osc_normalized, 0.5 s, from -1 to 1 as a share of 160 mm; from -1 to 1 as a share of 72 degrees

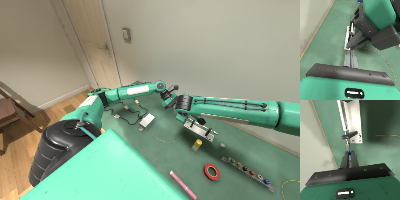R 551 133 65, 49 0 -87, -87 0 -49, 8. L 555 169 66, -2 -82 -57, -100 3 0, 1. Base. Camera 119 55 553, 57 47 -68, 63 -77 0

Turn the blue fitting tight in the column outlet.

[-0.012, 0.001, -0.009, 0.004, -0.299, 0.001, 0.90, 0.000, 0.000, 0.000, 0.000, 0.000, 0.000, 0.92, 0.000, 0.000, 0.000]
